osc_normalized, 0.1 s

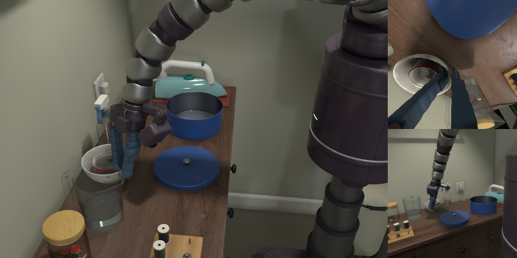R 668 197 57, 17 24 -96, -84 54 -1, 11. Camera 369 1044 778, 10 -83 -55, -99 -12 0

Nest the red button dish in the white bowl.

[0.003, 0.000, -0.001, 0.001, -0.004, 0.000, 1.00]
